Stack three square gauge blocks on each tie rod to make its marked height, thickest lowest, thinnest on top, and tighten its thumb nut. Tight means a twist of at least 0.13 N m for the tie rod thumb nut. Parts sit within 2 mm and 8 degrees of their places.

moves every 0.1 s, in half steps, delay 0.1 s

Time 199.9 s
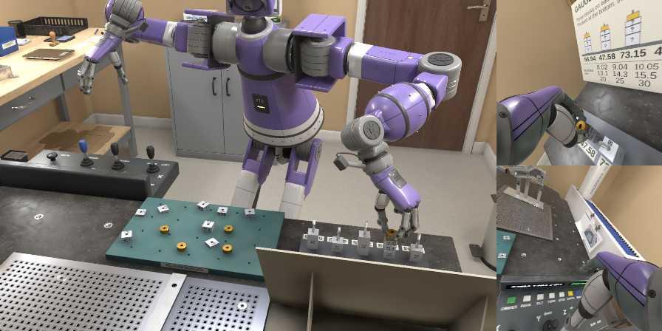C529 R400607556500600500427500432096t515488623i521606624m504606625r487607622e399585642 L578653443501600500440500580013t515468624i525440625m506439625r490460560e618588516

L500500500500598502500
L500500500500594502500t501486496r500499498
L500502500500588502500
L500500500500580502500e506476517
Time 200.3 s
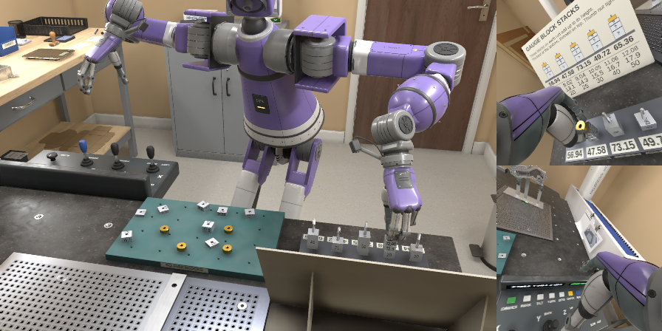C529 R400607556500600500427500432096t515488623i521606624m504606625r487607622e399585642 L578653443501600500508500600013t515468624i525440625m506439625r490459557e623585527

L500500500500572502500r500499499
L500502500500568502500
L500500500500568502500
L500500500500570500500r499499499
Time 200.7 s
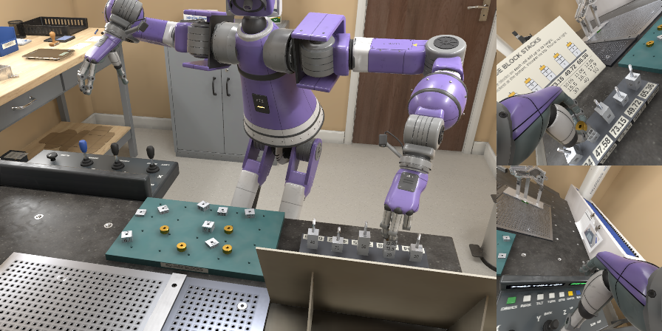C529 R400607556500600500427500432096t515488623i521606624m504606625r487607622e399585642 L578653443500600500559500581013t514468624i525440625m506439625r490458556e623584526

L500502498498576500500
L500500498500586500500
L500500500500594500500
L500500498500600500500
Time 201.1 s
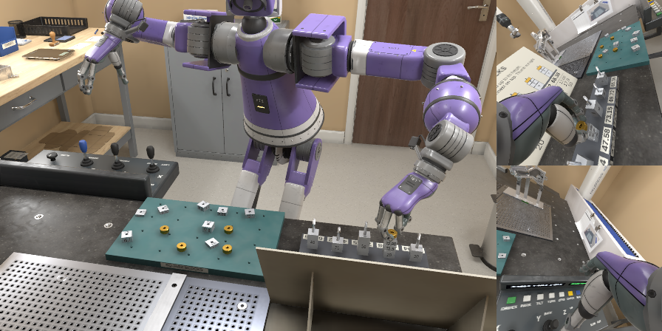C529 R400607556500600500427500432096t515488623i521606624m504606625r487607622e399585642 L578653443500600500594500533013t515468624i525440625m506440625r489457555e618587515

L498500498500594500500
L498500500500558500500
L498500500502522500500
hold
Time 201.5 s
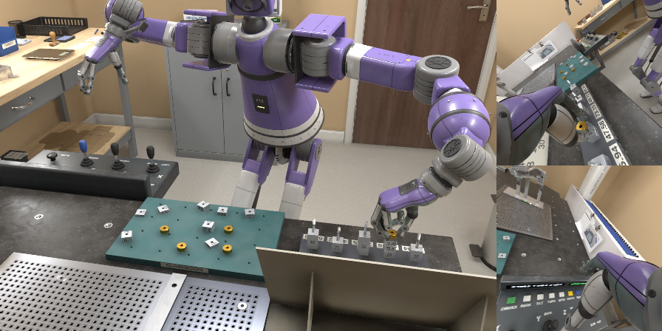C529 R400607556500600500427500432096t515488623i521606624m504606625r487607622e399585642 L578653443499600499598501480013t515469624i525440625m506440625r489457555e611590505

hold
Lt501489497i498506498m500504499
L498500500500498500500t500496499i499502499m500501499
L500500500500496500500t500501500i500499500m500499500
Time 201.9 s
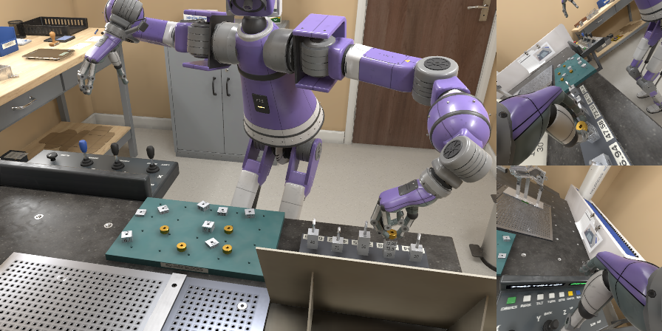C529 R400607556500600500427500432096t515488623i521606624m504606625r487607622e399585642 L578653443499600500598501480014t515469625i524440625m506440625r489457555e611590505

L500500500500486500500t500501500i501498500
L500500500500452500500t500501500i500498500m500498500
L500500500500420498500t500502500i500497500m500497500
L500500502500404500500t500505500i500493500m500494500r500501502
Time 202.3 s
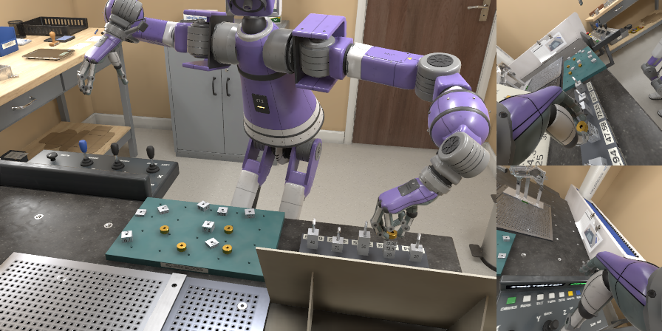C529 R400607556500600500427500432096t515488623i521606624m504606625r487607622e399585642 L578653443500600500599500513019t515472625i524438625m506438625r489457555e616588512

L502500502500400500500i500494500r500501505
L502498502498412500500t500502499r501503506
L500498500498426500500t500499500i499499500r501502506
L500500500498430500500r500501506
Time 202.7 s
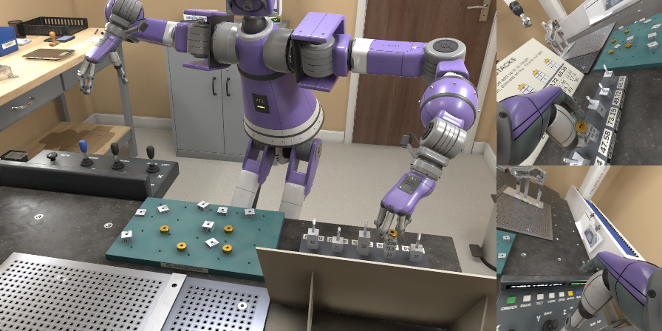C529 R400607556500600500427500432096t515488623i521606624m504606625r487607622e399585642 L578653443501600500570499572028t515475624i524432625m506433625r490460561e622582524

L498500500498434500500m500499500r500500504
L498498500500436502500e502490508
L500498500500436502500r500500501e503512505
L500500500500428500500
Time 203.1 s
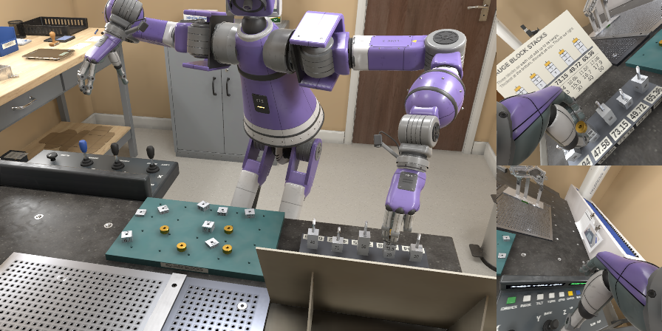C529 R400607556500600500427500432096t515488623i521606624m504606625r487607622e399585642 L578653444500600501528499596027t515474625i524432625m506432625r490460565e623581527

L500500498498420498500
L500500498498412498500
L500500498500406500500e478530445
L500500500500402500500
